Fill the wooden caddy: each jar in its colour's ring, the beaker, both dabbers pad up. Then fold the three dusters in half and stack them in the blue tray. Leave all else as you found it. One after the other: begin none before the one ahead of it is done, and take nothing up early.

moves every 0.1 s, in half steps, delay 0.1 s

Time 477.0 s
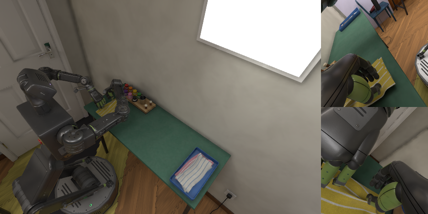C546 R404757518505600497421506561018t515531624i521562625m504564625r487566622l473568610e447706436 L386759495505600496426506567007t516460621i521439623m504436624r488433622l472431609e294703521

R483506489498500499500 L498510499m500498501
R487512490i500503501 L499508497
R490514492 L499506497
R495514491 L499506497
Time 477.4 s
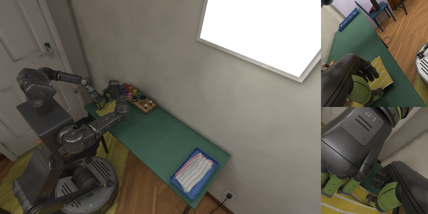C546 R400759517505600496421507561021t515529624i521565625m504565625r487566622l473568610e447708436 L386761495506600496427507568023t515472624i521434626m504434625r488433622l472431609e294704521

R497512492 L499506497
R500508496
R501504498 L501500498
R501502498 L501500498
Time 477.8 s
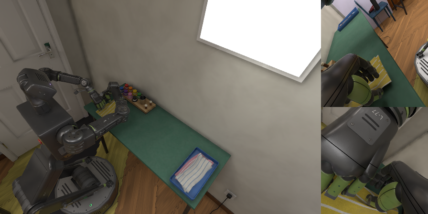C546 R400762516505600496421507561021t515529625i521565626m504565625r487566622l473568610e447709436 L386762495506600496427507568023t515473624i521434626m504434625r488433622l472431609e294704521

R499500497
hold
hold
R499500497 L499500497
R498504499 L498504499499502502500
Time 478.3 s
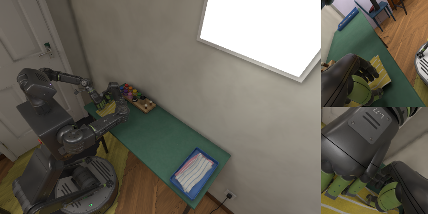C546 R399763516505600496421507561021t515529625i521565626m504565625r487566622l473568610e447710436 L386763495506600496427507568023t515473624i521434626m504434625r488433622l472431609e294704521

R498506499 L498506499
R498508499 L498506499501500503500
R498508499 L498508499
R499506497 L500508500
